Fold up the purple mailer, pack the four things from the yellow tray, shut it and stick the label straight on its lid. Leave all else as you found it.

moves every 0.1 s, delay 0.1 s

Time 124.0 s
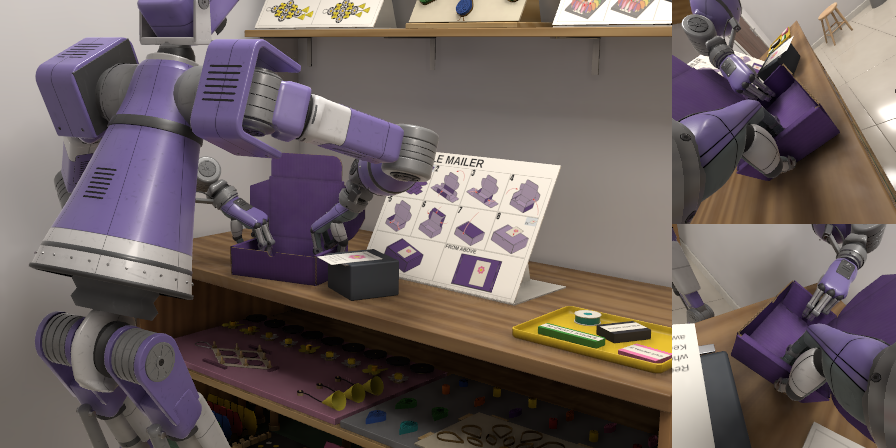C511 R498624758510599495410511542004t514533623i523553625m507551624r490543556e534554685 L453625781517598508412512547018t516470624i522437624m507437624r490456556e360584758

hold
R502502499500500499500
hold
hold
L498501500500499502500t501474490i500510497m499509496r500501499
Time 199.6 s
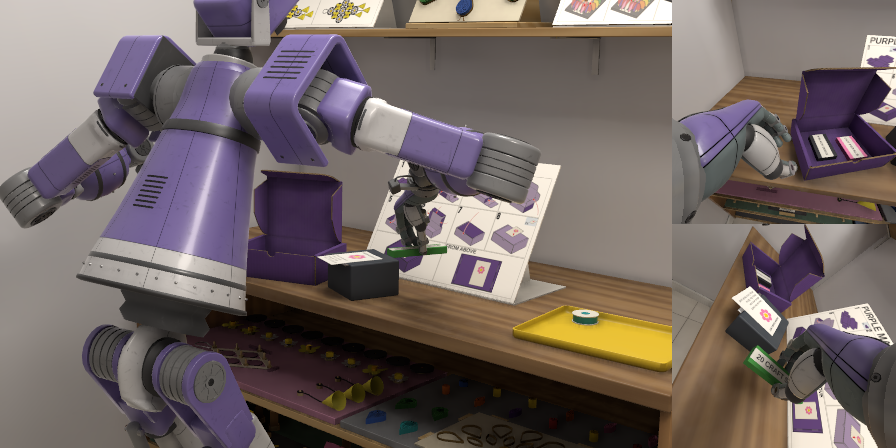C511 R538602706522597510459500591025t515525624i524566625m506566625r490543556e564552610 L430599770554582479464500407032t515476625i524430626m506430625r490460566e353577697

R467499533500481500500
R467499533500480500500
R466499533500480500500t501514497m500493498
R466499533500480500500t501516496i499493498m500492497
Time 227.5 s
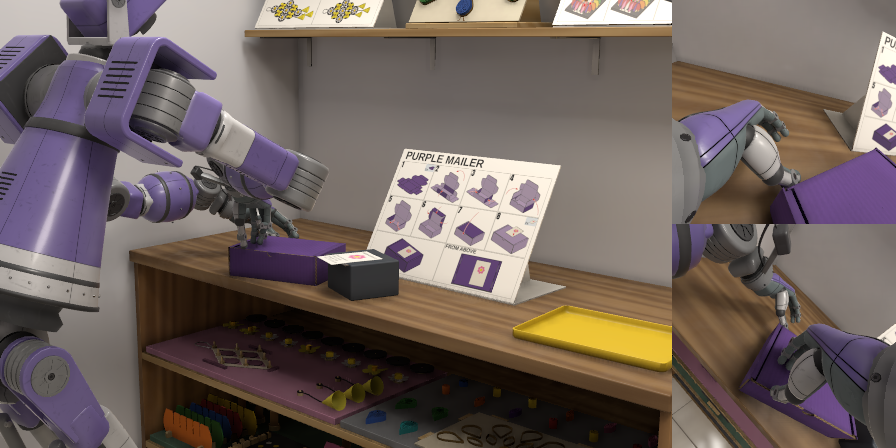C511 R453613763498600497545504589035t516523624i524573625m506572625r490541566e482565678 L469620803563564456443500418057t515490624i524418626m506418625r490460566e375584749

Rt500497500
Lt499501500
Ri500501500m500503500
hold
R500501499t500502500i500498500m500498500 L498499501t500500501
R502490498i500499500m500499500e504492501 L489496509
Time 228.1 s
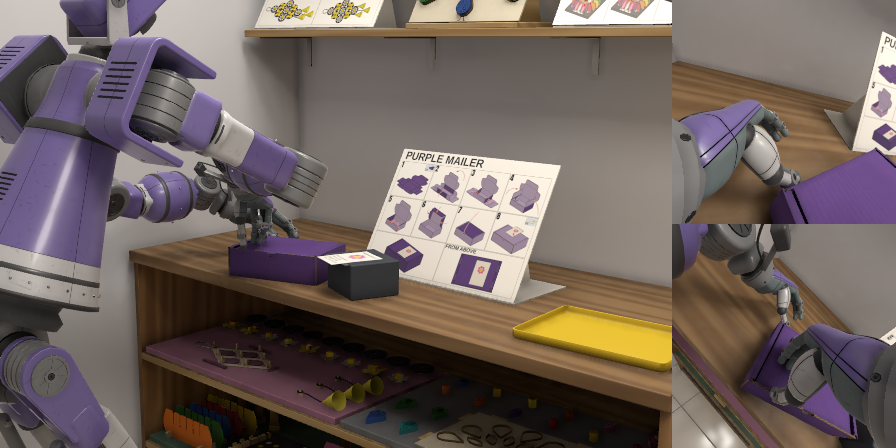C511 R453612763496600494545507589039t515520624i524574625m506574625r490541566e482565679 L469620802563564456443500418057t515490624i524418626m506418625r490460566e375584749

R505477497t501512498i499494499m500494498r500500499 L479491518
R508469493501501499500t502523494i499489497m500489496r500500497 L472481521t500498500
R511471486501503498500t502527492i499486497m499486496 L470474517
R513478479504507495500t499492502i501504501m500504502r500500502 L472469509
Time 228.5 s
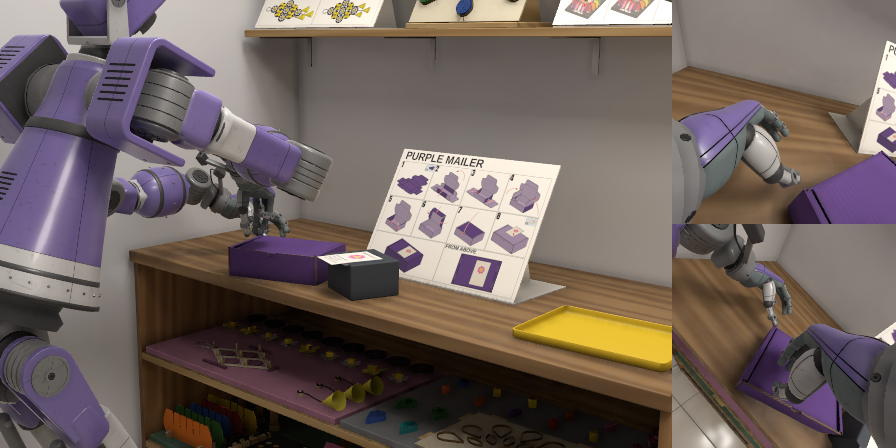C511 R455605762497600494545507589019t516533622i523567624m506567623r490541564e485561678 L461616808563564456443500418056t515490625i524418626m506418625r490460566e371582752

R516487473506512493500t498482506i501507503m500508504 L477470502501501501500
R517497469507514492500t498482505e513504478 L485479496503504502500
R519500467508514491500e513505476 L491487494506507504500
R519502465508514491500e511507474 L495493492509510507500
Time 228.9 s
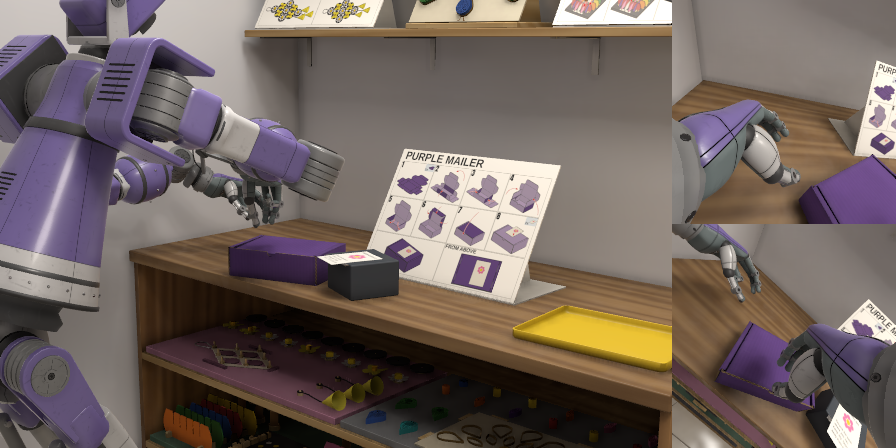C511 R461598752505600502558495581028t515526624i524569625m506569625r490541566e491561670 L452604810561566456441501419055t515488625i524418626m506418625r490460566e361581754

R518503465508514492500e509508475 L497495491510512508500
R519502465508514491500e507507476 L498496490511514508500
R519503465507514491500e506508476 L498498488511514509500
R519502466507514491500e505507477 L498497487511513509500
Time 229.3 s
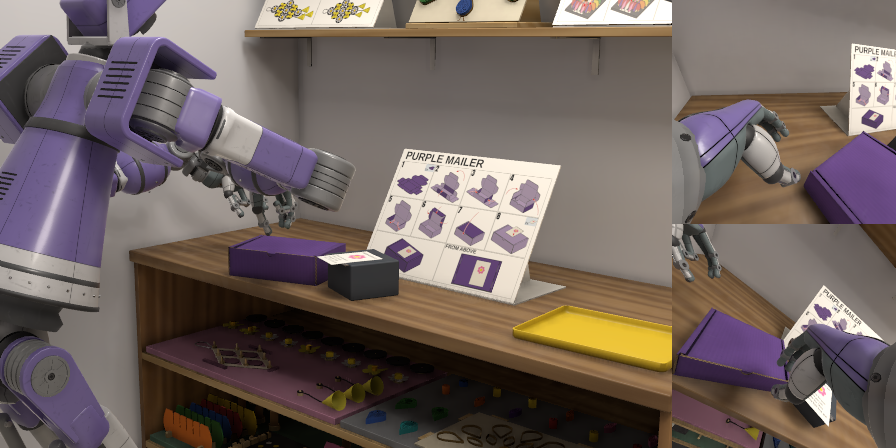C511 R470599737519597512571478567030t515524624i524569626m506570626r490541566e495564659 L450603806546578458428505430055t515488625i524418626m506418625r490460566e360578757

R519504464508514491500e504507477 L497499486511513509500
R518503466508513491500e503506478 L498500486511514508500
R516502469507513492500e499511478 L498499486511514508500
R514501475506511493500e487529472 L498499486512514509500
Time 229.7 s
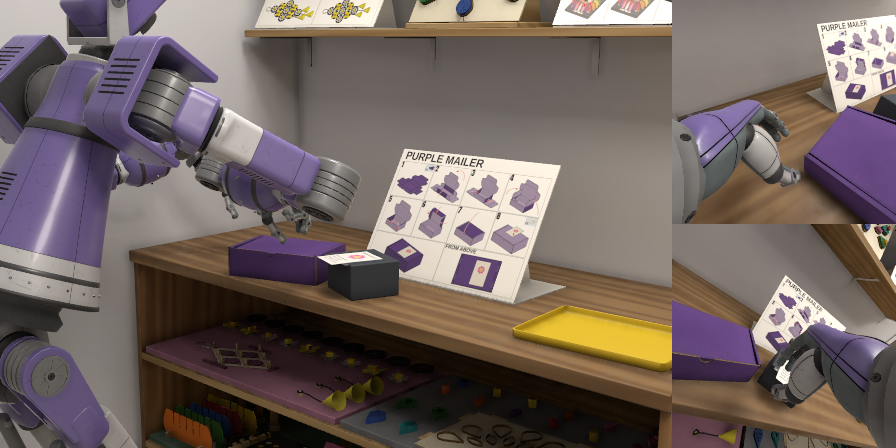C511 R478600723534592518579462548030t515524624i524569626m506570626r490541566e497566649 L448602801528589464416505446055t515488625i524418626m506418625r490460566e359576758

R511502480504508495500e484533472 L497499485512513509500
R506502488502504497500e490519484 L498499485511513508500
Re497505496 L498499485511513508500
L498500486511514509500
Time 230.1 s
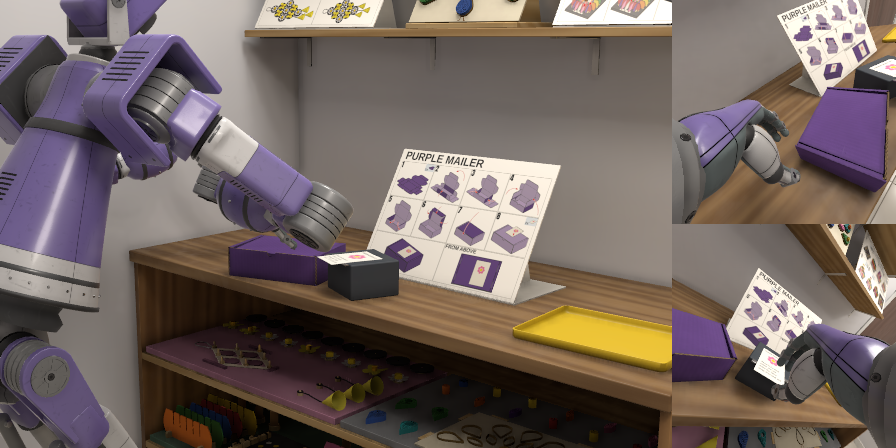C511 R483600714542588520581453536030t515524624i524569626m506570626r490541566e492576640 L446602795511597477407502464055t515488625i524418626m506418625r490460566e358574760

L497500485511514509500
L497500485511513509500
L498500485511513509500
L498500485511513508500
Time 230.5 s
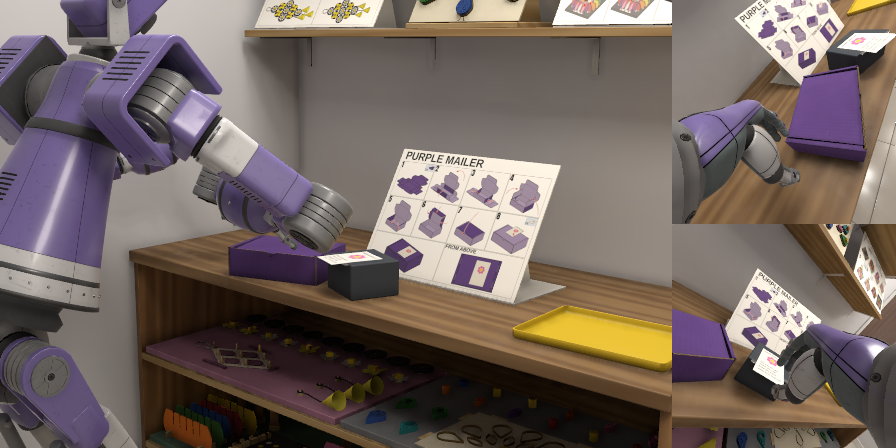C511 R483600714543588520581453536030t515524624i524569626m506570626r490541566e492576640 L444602789495600493402494483055t515488625i524418626m506418625r490460566e358572761

L498500486510512508500
L498501491506508505500
L499500497502503502500
hold
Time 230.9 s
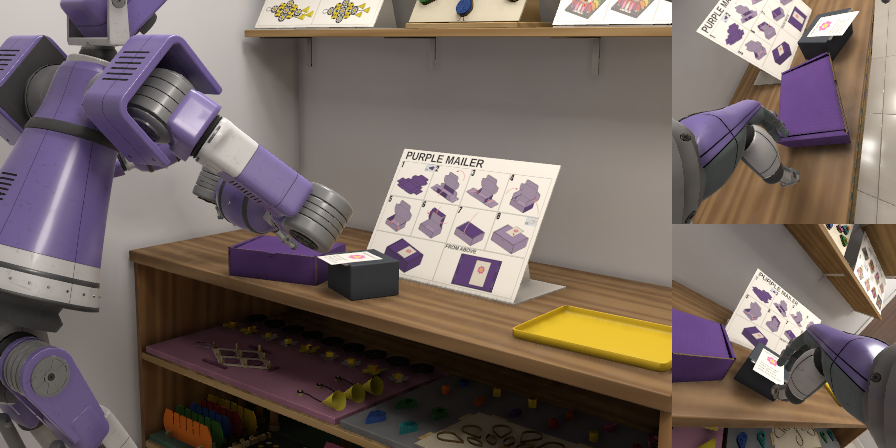C511 R483600714543588520581453536030t515524624i524569626m506570626r490541566e492576640 L443602785485599508401485497055t515488625i524418626m506418625r490460566e359571762

hold
R501507500503501493500e493508497
R501514500505501486500e486516493
R500518499507500483500e483520491
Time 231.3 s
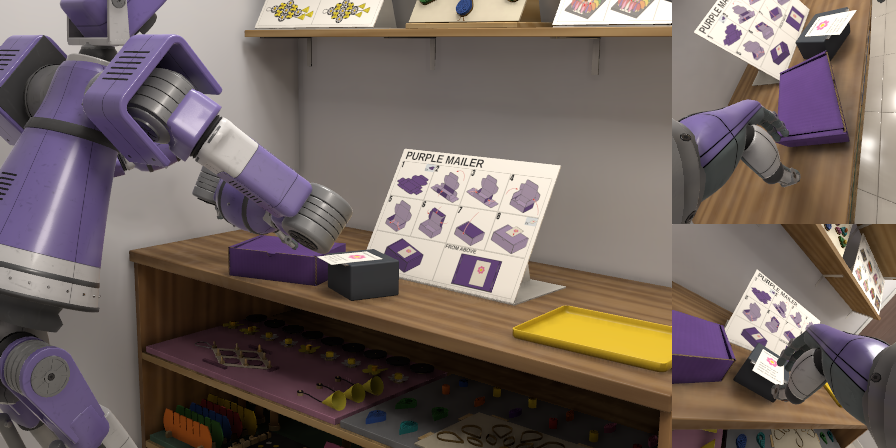C511 R484601715546586521579450535030t515524624i524569626m506570626r490541566e491577639 L443602785484598508401484497055t515488625i524418626m506418625r490460566e359571762

R499518500507500483500e483520491
R500517500507500483500e482519491
R501516500507500483500e482517492
R503515501507500486500e485514492
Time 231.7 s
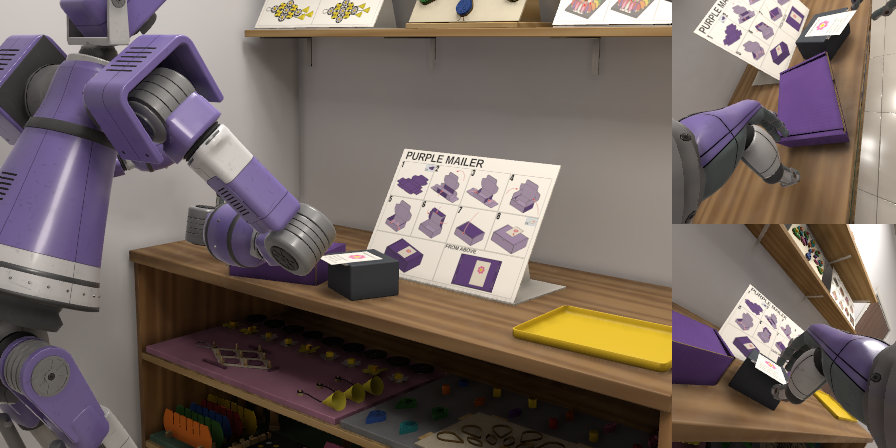C511 R484607715565570528564429528030t515524624i524569626m506570626r490541566e484585636 L443602785484598508401485497055t515488625i524418626m506418625r490460566e359571762

R506512503505500489500e487511493
R512506505503500493500e491507493
R516502507e495504493
R518501507
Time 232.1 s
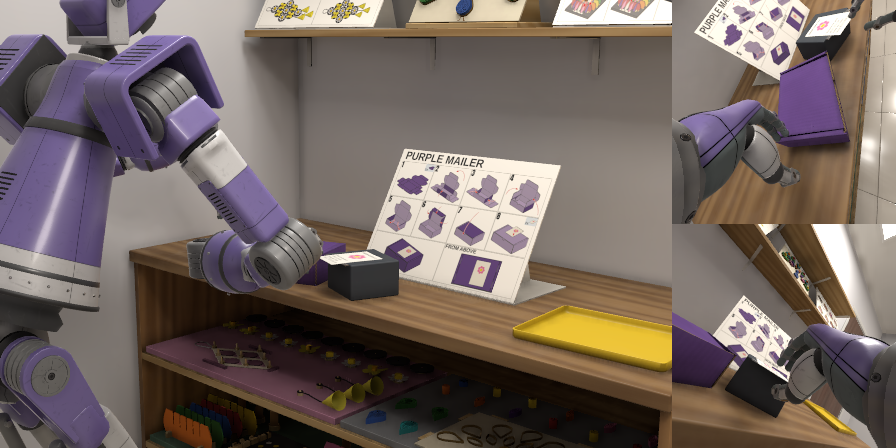C511 R487611716576556532551417523030t515524624i524569626m506570626r490541566e479590633 L443602785484598508401485497055t515488625i524418626m506418625r490460566e359571762

R516500506
R510499504
hold
R500500500
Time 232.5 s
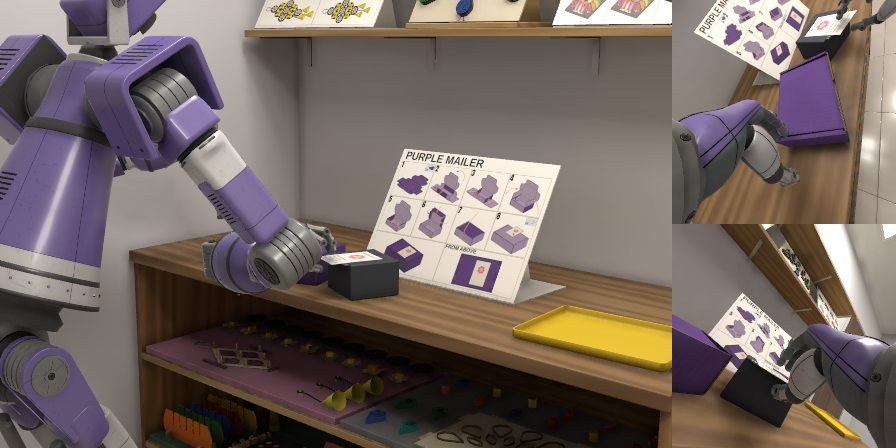C511 R494612719576556533551417522030t515524624i524569626m506570626r490541566e479590632 L443602785484598508401484497055t515488625i524418626m506418625r490460566e359571762

hold
Rt500503500i500496500m500497500
Rt500505500i500494500m500494500
Rt500505500i500494500
Rt500504500i500494499m500494499
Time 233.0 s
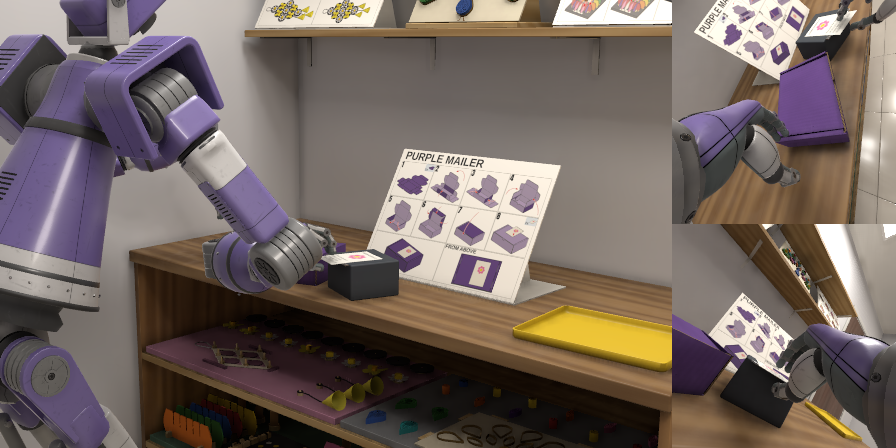C511 R494612719576556533551417523022t515528624i524565626m506565626r490541566e479590632 L443602785484598508401484497055t515488625i524418626m506418625r490460566e359571762

Rt500504500i500494499m500494499
Ri500495500m500495500
Rt500504500i500496500m500496500
Rt500504500i500496500m500496500
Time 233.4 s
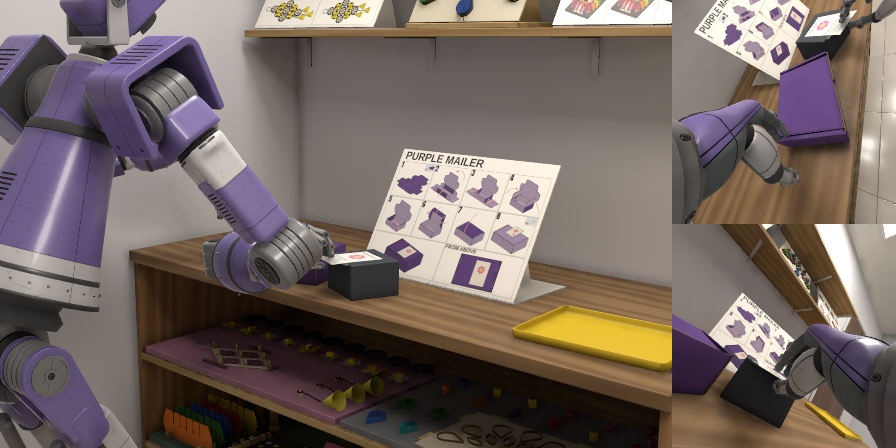C511 R494612719576556533551417523011t515532624i524558625m506559625r490541566e479590632 L443602785484598508401484497055t515488625i524418626m506418625r490460566e359571762

Rt500504500i500495500m500495500
Rt500504500i500496500m500495500
Rt500504500i500496500m500495500
Rt500505500
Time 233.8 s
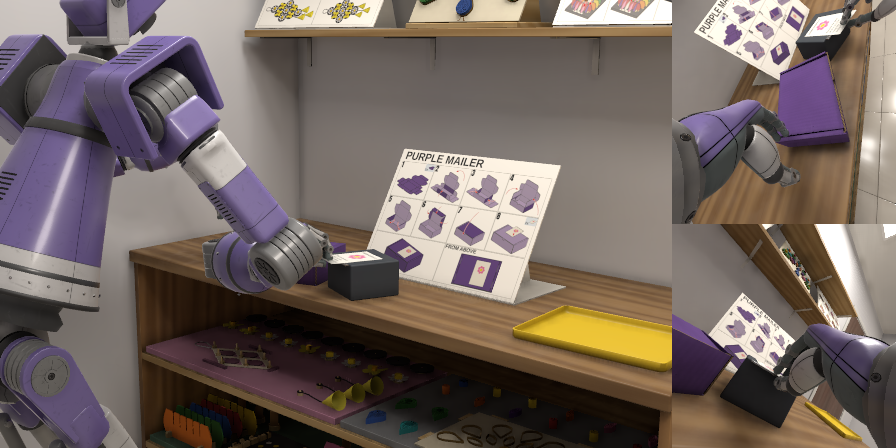C511 R494612719576556533551417523001t515536624i524553625m506553625r490541566e479590632 L443602785484598508401484497055t515488625i524418626m506418625r490460566e359571762

Rt500504500i500499500m501500500
Rt500507498i499497499m500497498r500500499
Rt501513494i498494497m499494496r500500497
Rt502518492i497491496m499491495
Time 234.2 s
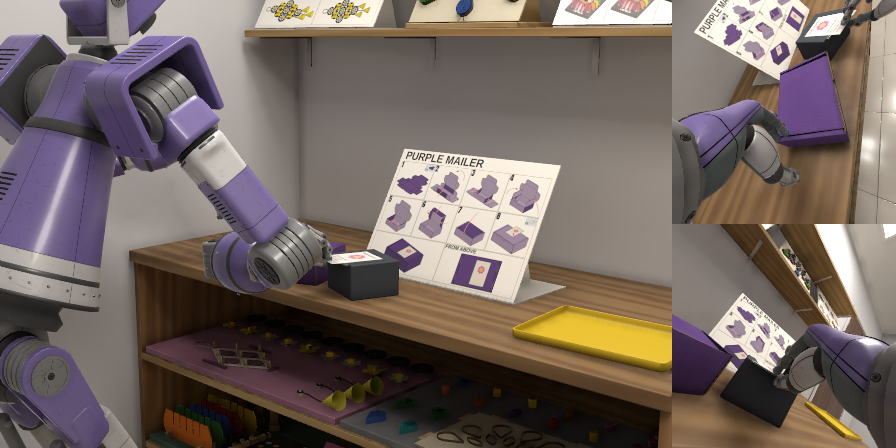C511 R494611719576556533551417523000t515538625i524552626m507552625r490541566e479590632 L443602785484598508401485497055t515488625i524418626m506418625r490460566e359571762

Ri498493497r500500497
R500501500t502517494r500500497
hold
Rr500501497
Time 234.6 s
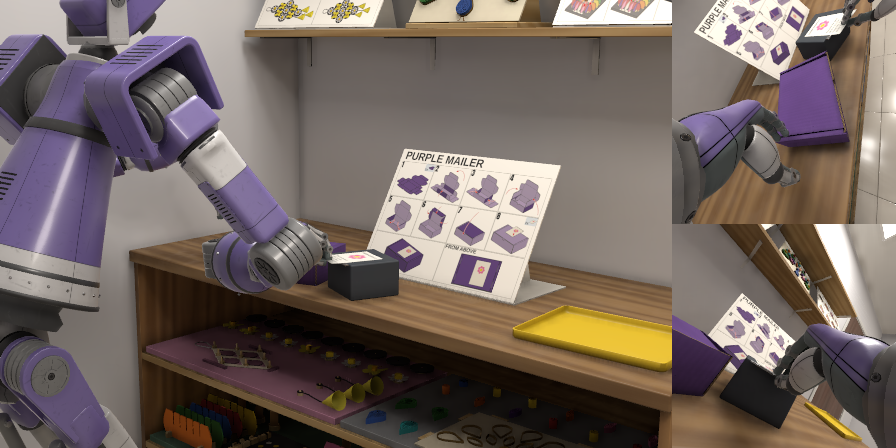C511 R494611719576556533551417522000t515539624i524551625m507552625r490541561e479590632 L443602785484598508401484497055t515488625i524418626m506418625r490460566e359571762

hold
R500499501r500501497
R501493501
R501485501r500501497
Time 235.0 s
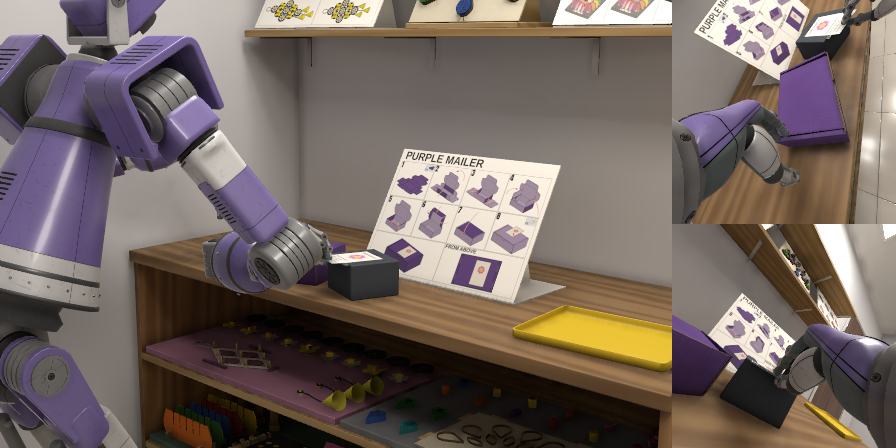C511 R494611719576556533551417523000t515539624i524551625m507552625r490542558e479590632 L443602785484598508401484497055t515488625i524418626m506418625r490460566e359571762

R502480501
R501476501
R501470501
R503464502e504497499
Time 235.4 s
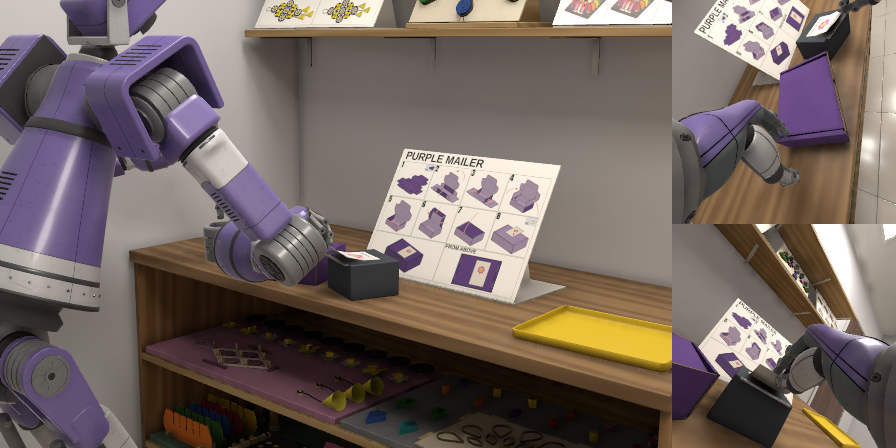C511 R494602719576556533551417523000t515540624i524551625m507551625r490543556e481588632 L443602785484598508401484497055t515488625i524418626m506418625r490460566e359571762

R504460503
R501463506500499500500
R497473515500493500500
R493486524500487500500
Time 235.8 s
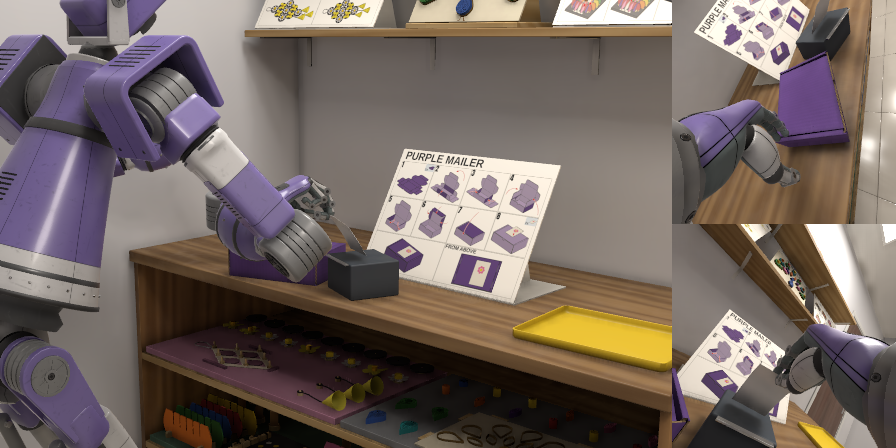C511 R495587721575556534551417524000t515540624i524551625m507551625r490543556e483586633 L443602785484598508401484497055t515488625i524418626m506418625r490460566e359571762

R490495530500483500500
R488500532501482500500e509491505
R488502533501481500500
R488502534500481500500
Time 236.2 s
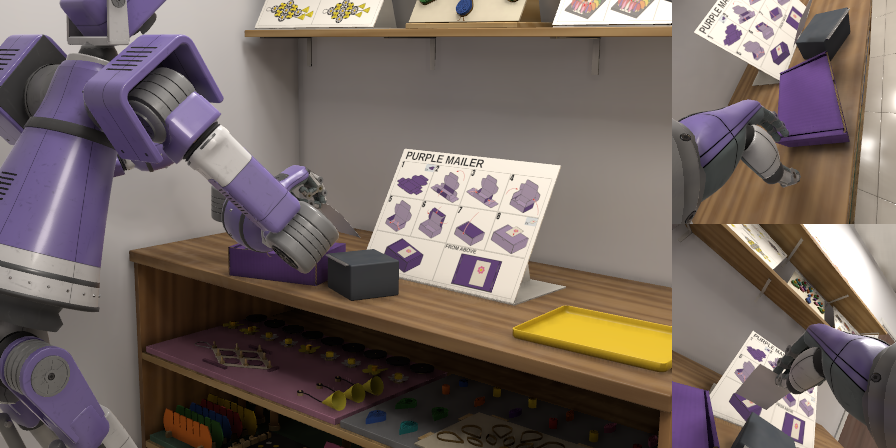C511 R490585735565556551544417535000t515540624i524551625m507551625r490543556e486583636 L443602785484598508401484497055t515488625i524418626m506418625r490460566e359571762

R487502535500481500500
R487502535500481500500
R487502534500481500500e508489510
R485504531500481501500e507490511
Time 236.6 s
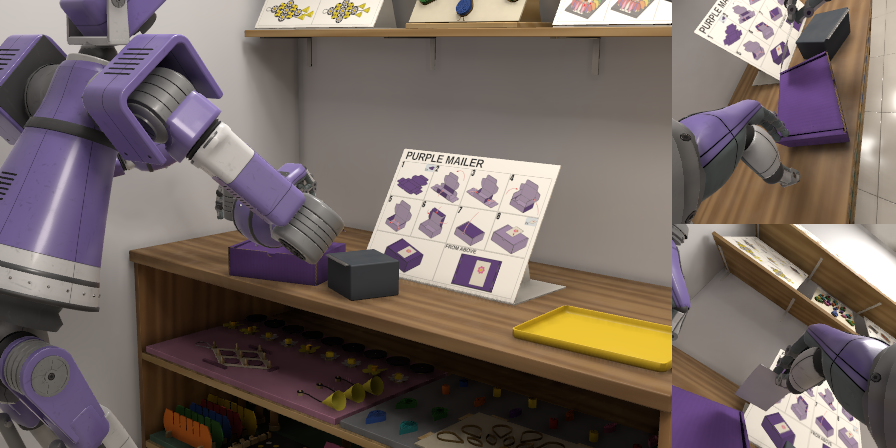C511 R484585750550556566533417545000t515540624i524551625m507551625r490543556e489580639 L443602785484598508401484497055t515488625i524418626m506418625r490460566e359571762

R480508527500485501500e500497514
R475512523500491501500e492506517
R474511516e488509517
R478511509500498500500 L500500500
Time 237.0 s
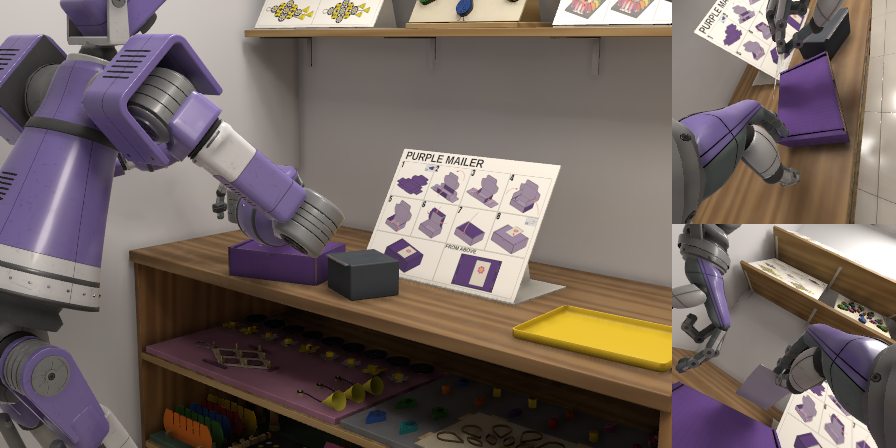C511 R475589761537556574525417550000t515540624i524551625m507551625r490543556e489579645 L443602785484598508401484497055t515488625i524418626m506418625r490460566e359571762

R488506504
R496503501
hold
hold
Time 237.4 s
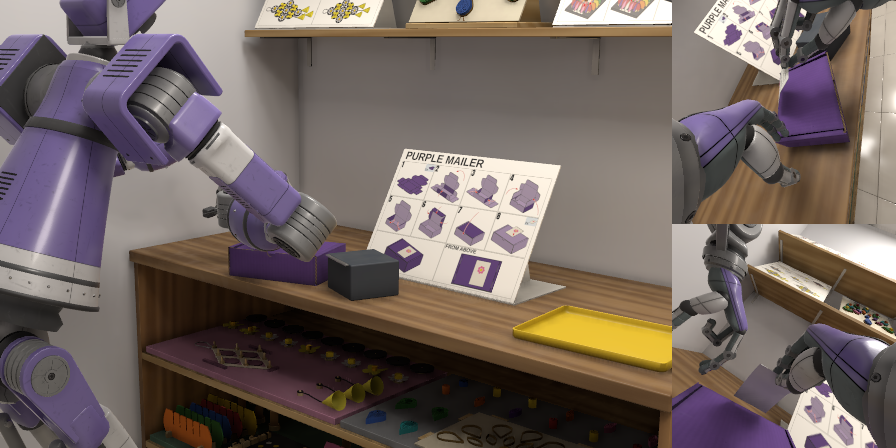C511 R471591762537556574525417551000t515540624i524551625m507551625r490543556e485582648 L443602785484598508401484497055t515488625i524418626m506418625r490460566e359571762

R499505499t503514495i498493497
R498509499 L502500499
R498511499 L511502496
R499511498 L521503492
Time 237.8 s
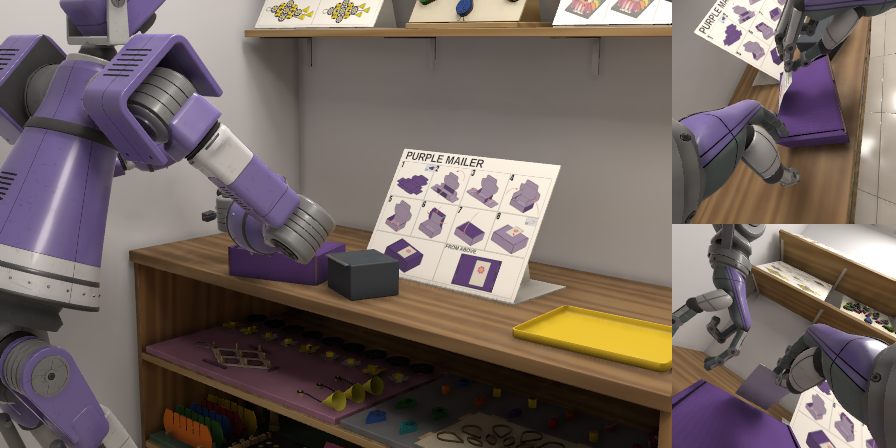C511 R470593762537556574525417551000t515540624i524551625m507551625r490543556e485582648 L444602785484598508401484497055t515488625i524418626m506418625r490460566e359571762

R499515495 L530505488
R497518493500501500500 L535506487500499500500
R495519491e496506494 L537506486
R495519490 L535506487
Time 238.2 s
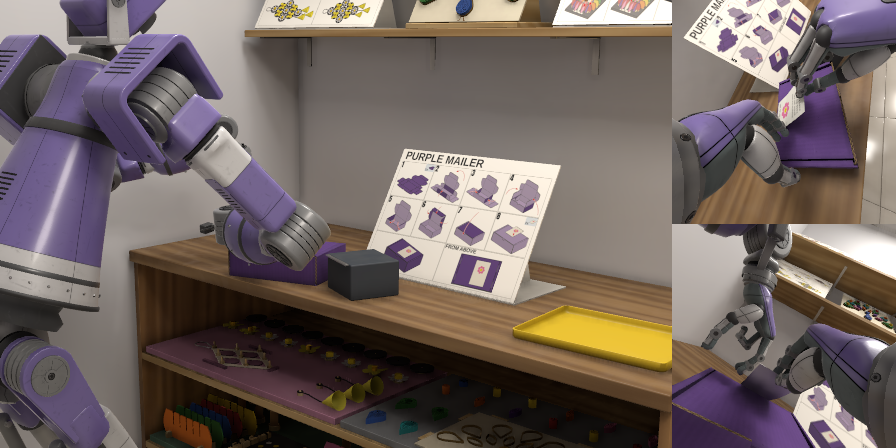C511 R469600760537556574525417550000t515540624i524551625m507551625r490543556e483585646 L456605780484598507401484497055t515488625i524418626m506418625r490460566e370572760

R496519491 L531506489500499499500
R497518493 L523506492
R497515494 L513508494
R498513496 L506511497
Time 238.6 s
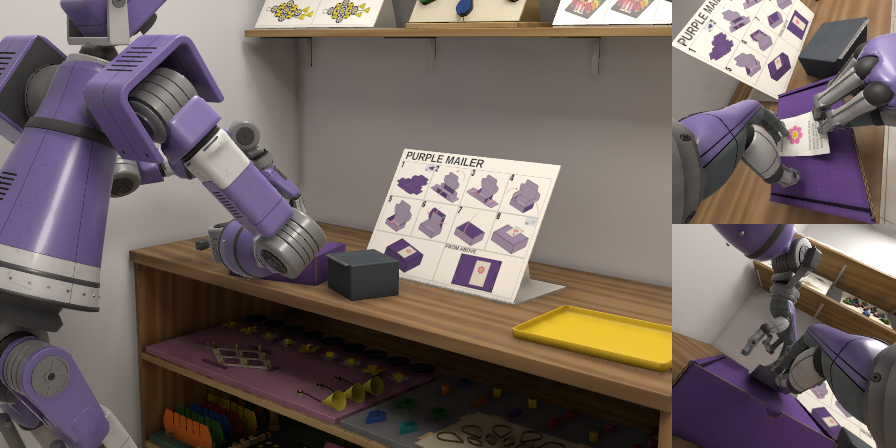C511 R468607756537556574525417550000t515540624i524551625m507551625r490543556e481587644 L468607776484599507401485496055t515488625i524418626m506418625r490460566e381572757

R498508498 L501512499
R499503499 L500511499
L500507500
L499504500
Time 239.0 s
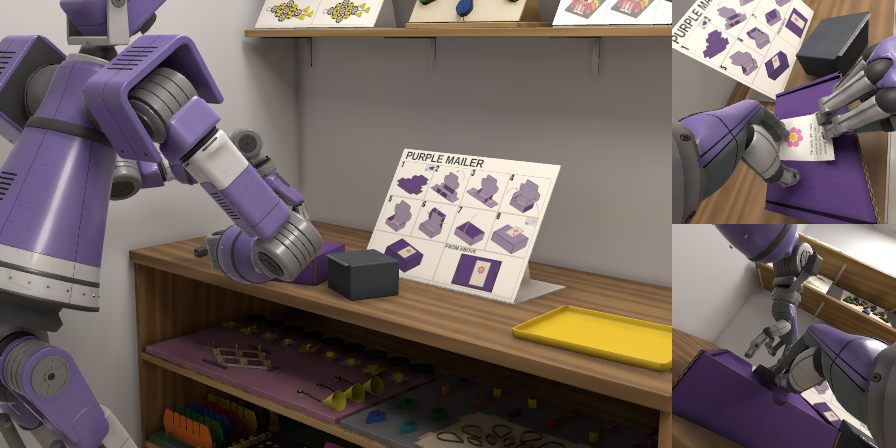C511 R467610755537556574525417550000t515540624i524551625m507551625r490543556e480589643 L469611775485599507401486496054t515488625i524420625m506418625r490460566e382573756

L498497500
L497491498i500497500
L494489489
L490493480
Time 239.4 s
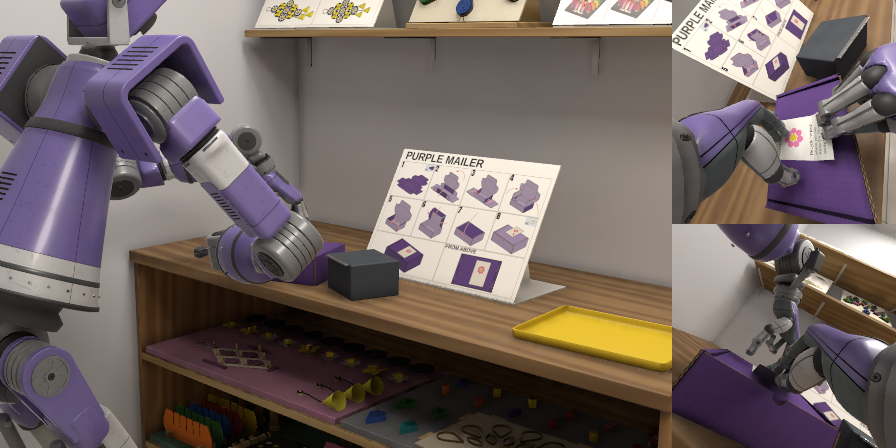C511 R467610755537556574525417550000t515540624i524551625m507551625r490543556e480589642 L469609774485599507401485496055t515488625i524418626m506418625r490460566e382573756

L491503483i500501500
L496511493i500501500
L500513499
L501511500
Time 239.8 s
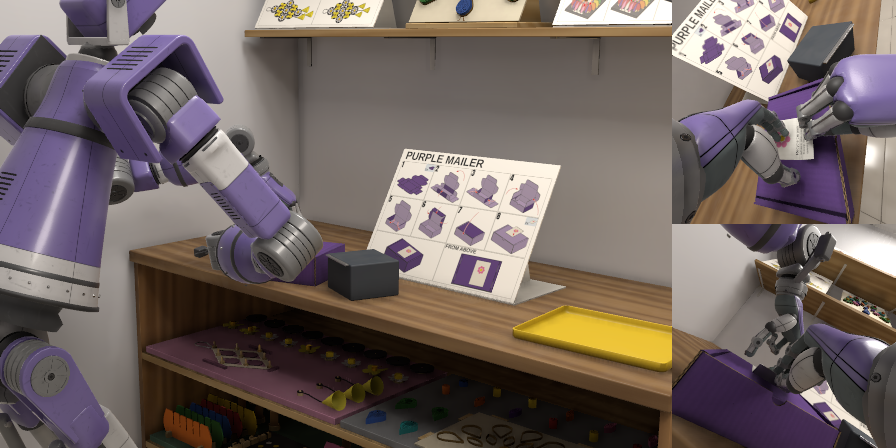C511 R467610755537556574525417550000t515540624i524551625m507551625r490543556e480589642 L466610769485599507401485496055t515488625i524418625m506418625r490460566e378576756

L500506500
hold
Li500497500
hold
hold
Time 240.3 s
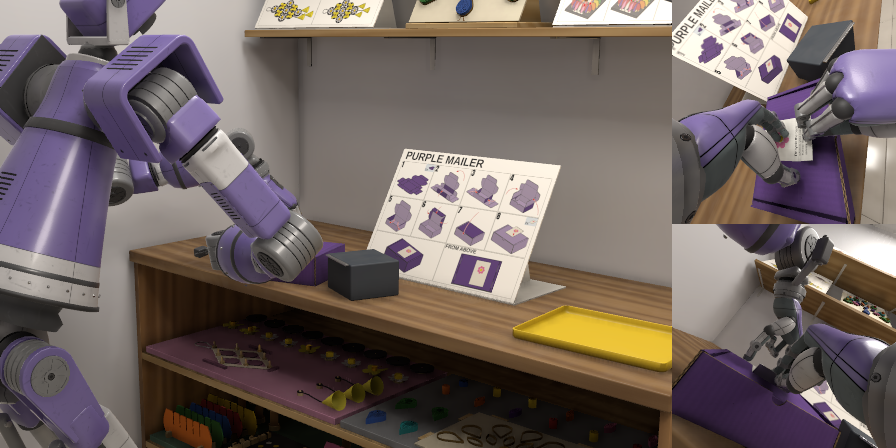C511 R467610755537556574525417550000t516540624i524551625m507551625r490543556e480589643 L466611769486599507401486496054t515488625i523420625m506418625r490460566e378576755

Li501496501
hold
R501500501
Li501495501
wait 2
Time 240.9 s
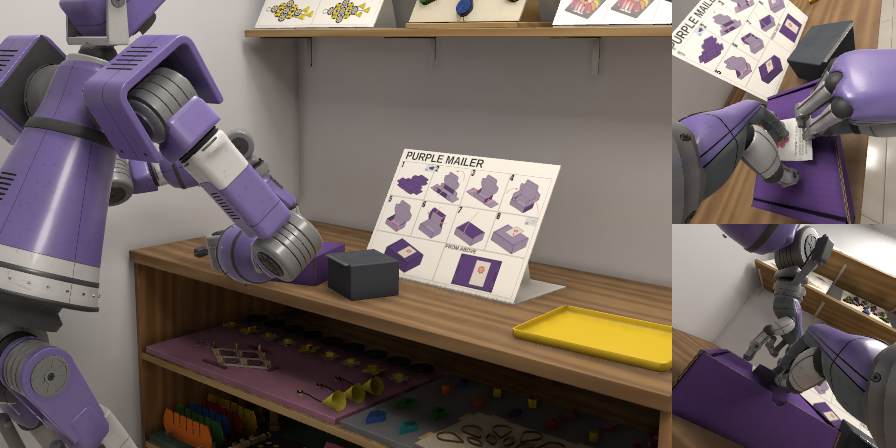C511 R467610755537556574525417550000t516540624i524551625m507551625r490543556e480589643 L466611769486599507401487496054t515488625i524420625m506418625r490460566e378576755

R501498500t501507498i499497499m499496498 L499506500i501494500
R501497500t500499500i500499500m500499500
R501495500i500501500m500501500
R501495500t500499500i500502500m500502500 Li500493501
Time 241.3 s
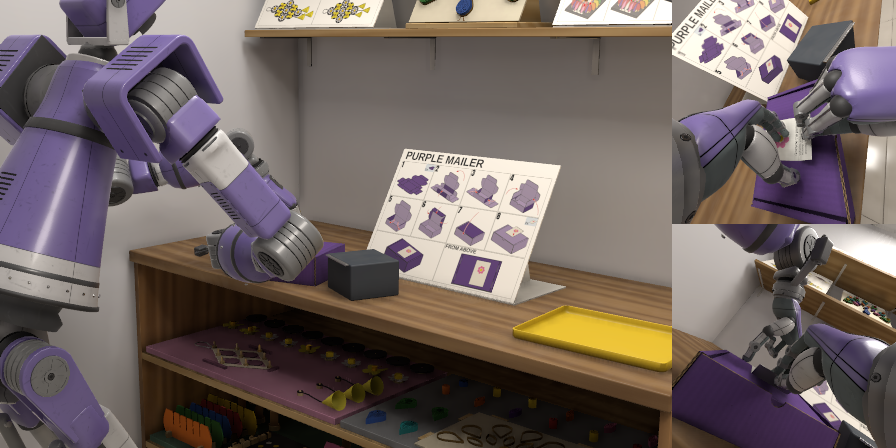C511 R467609755537556574525417551000t516539624i524551625m507551625r490543556e480588643 L466611769486599507401487496054t515488625i524420625m506418625r490460566e378576755

R500495500t500499500i500503500m500503500
R499495499t499499499i500504500m500503500
R499495498t499494499i500509500m500509500r500499504 Li501492500
R499496498t499494499r500498506
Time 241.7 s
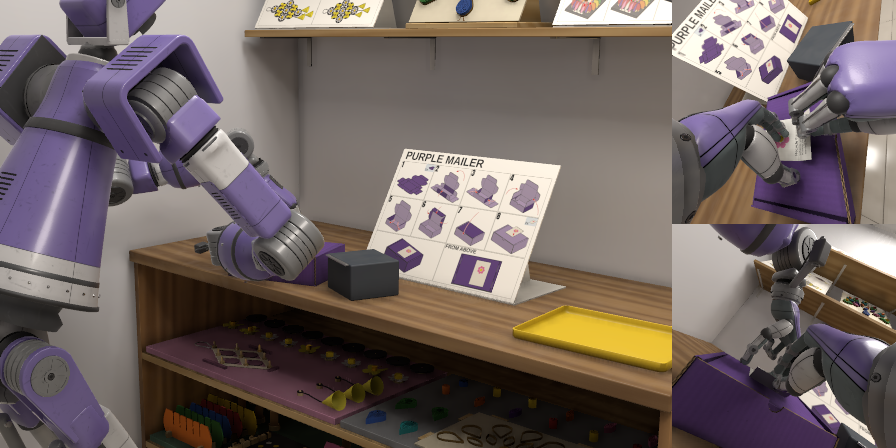C511 R467608755537556574525417550006t516533625i524555625m507555625r490543556e480588642 L466611769487599507401487496055t515488625i524419626m506418625r490460566e378576755

R499497497t499496499r500497507
R498497497t499498499r500499505
R498497497t499501499r500500504
R499498498t500503500
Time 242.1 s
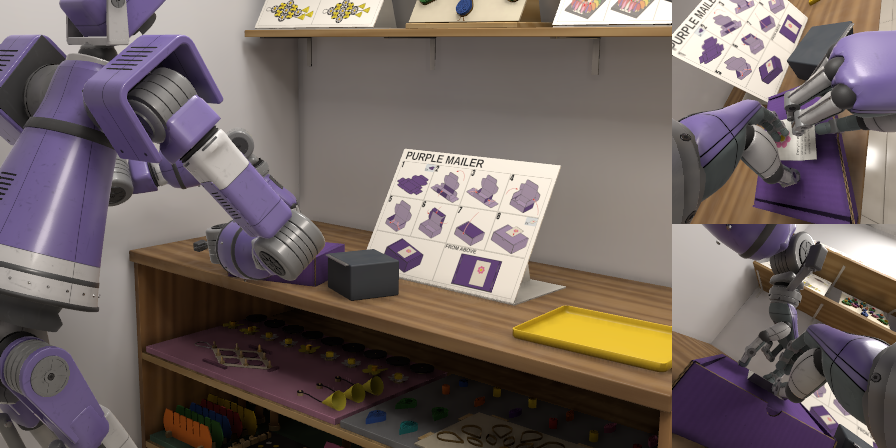C511 R467606754537556574525417550019t515527624i524562625m507562625r490540564e480588642 L466611769487599507401487496055t515488625i524418625m506418625r490460566e378576755

R500499499e503497500 Li500494500
R500499499
R500498499t500502500
R499498498 Li500495500
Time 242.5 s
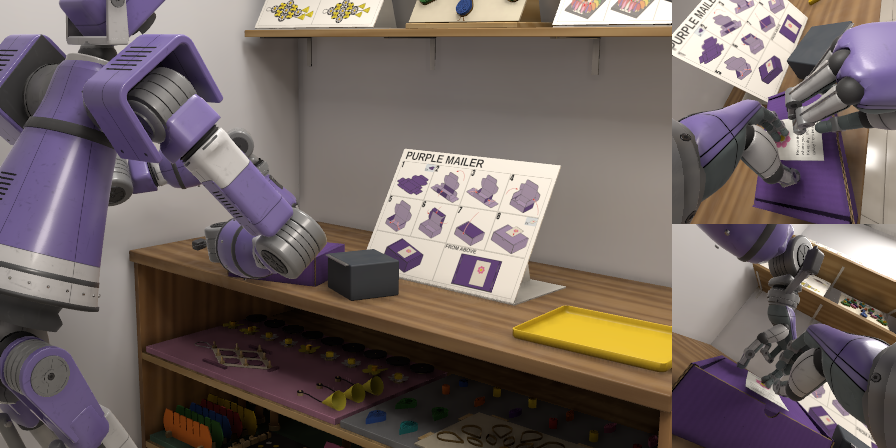C511 R466606754537556574525417550017t515530624i524562625m507562625r490540566e481587642 L466611769486599507401487496056t515488625i524417625m506418625r490460566e378576755

R502491496
R505484493
R510483492 Li500495501
R512487492
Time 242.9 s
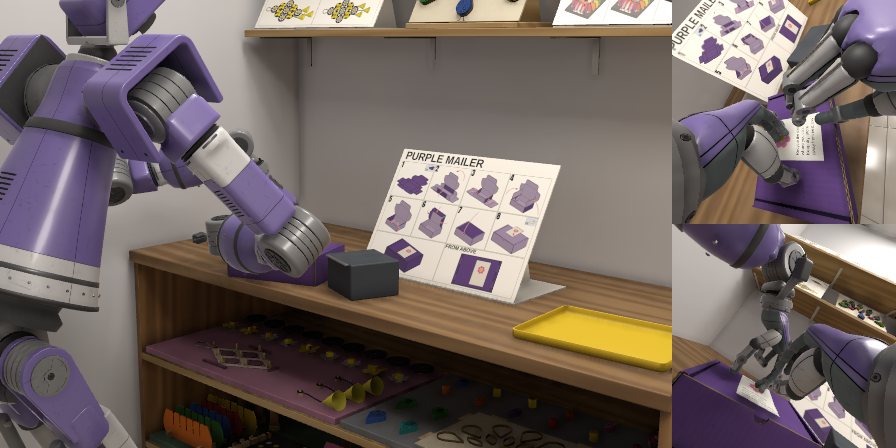C511 R467601751537556574525417550015t515532624i524562625m507562625r490540566e483586640 L466611769487599507401487496056t515488625i524417625m506418625r490460566e378576755

R509493495
Li500495500
hold
hold
Li500496500
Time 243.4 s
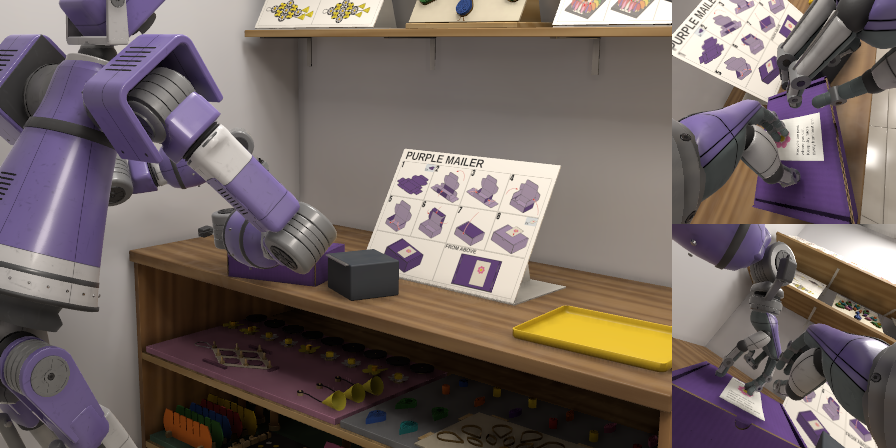C511 R470598749537556574525417550015t515532624i524562625m507562625r490540566e485584637 L466611769487599507401487496055t515488625i524418625m506418625r490460566e378576755

R503501500t500496500i500504500m500504500 L499505501
R514500494498499501500t500490500i500510500m500510500e510491492 L500498500
R528499488497499502500t500488500i500511500m500511500e518482482 L499490498501498502500
R542498484496498502500e522474474 L495488485
R550498484495497502500e521470472 L489493475i500503500
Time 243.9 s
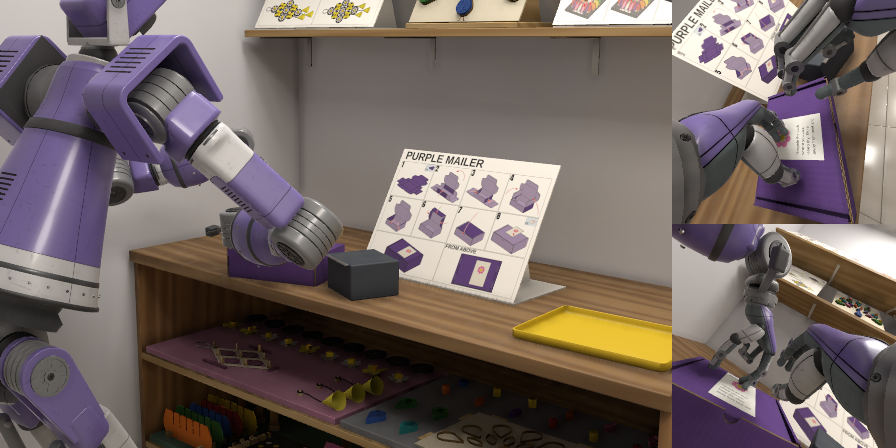C511 R476598747536558573526419553033t515523624i524571625m507571625r490540566e489580633 L466610769485599507401486495057t515488625i524414626m506418625r490460566e378576755

R556499490495497502500e519470477 L490504479i500504500
R558500498496496502500e515474485 L496511492
R557500503497496502500e512479492 L500513500
R554500503497496502500 L500512500
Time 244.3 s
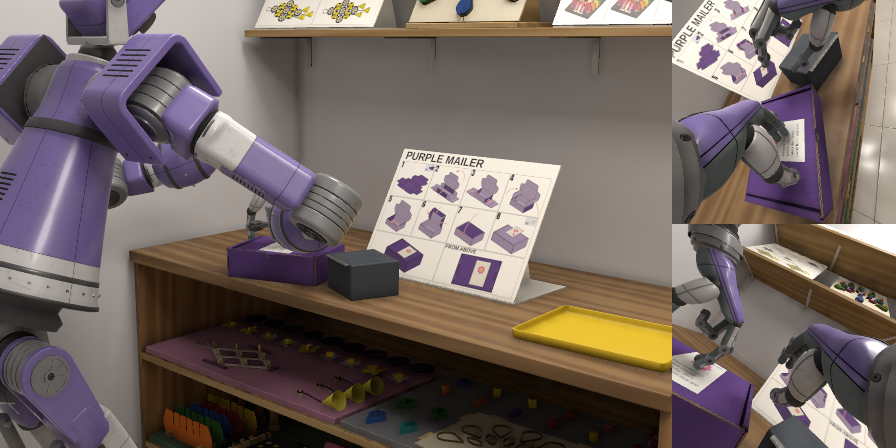C511 R498598743531564571525423559040t515519624i524574625m507574625r490540566e497569624 L463609761485599508401485494055t515488625i524418626m506418625r490460566e375578754

R542499502497497501500 L500507500
R528500502498498501500 L499504500
R515501501 L498497500e501495504
L498489498
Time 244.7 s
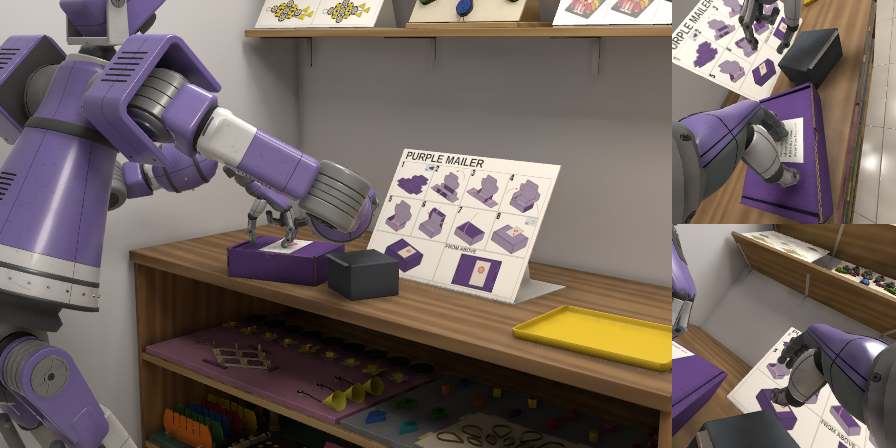C511 R516598744526567569524426563040t515519624i524574625m507574625r490540566e500564623 L463611761486599508401486494055t515488625i523419625m506418625r490460566e375579754

R500500500 L494487488
L490493479
L492503483
L497511494
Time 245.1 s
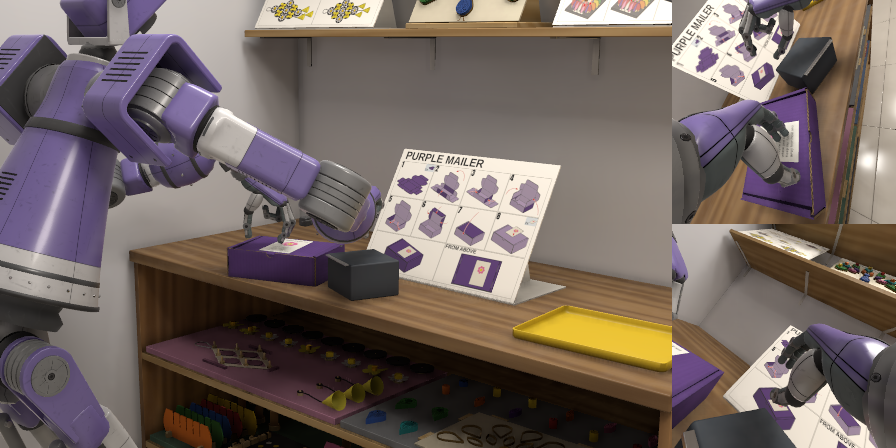C511 R517598744526567569524426563040t515519624i524574625m507574625r490540566e500564623 L461608757485599508401485494055t515488625i524418625m506418625r490460566e373579755

L500514499
L500512500
L500507500
hold
